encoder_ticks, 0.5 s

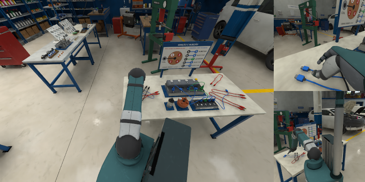R joints 71 62 86 -22 56, 328 -672 858, 62 -27 -74, -38 -92 1, 14, tips 16 26 124, 16 68 125, 6 43 74. Torso joints 673. Base. Head -65 46. Camera -26 100 1626, 29 -62 -72, -90 -43 0
2857,2755,3025,1795,2686,14,16,26,124,16,68,125,6,43,74,673,0,0,2048,1311,2576

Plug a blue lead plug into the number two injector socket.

2853,2766,3009,1798,2701,14,16,26,124,15,67,125,6,43,74,673,0,0,2048,1311,2576
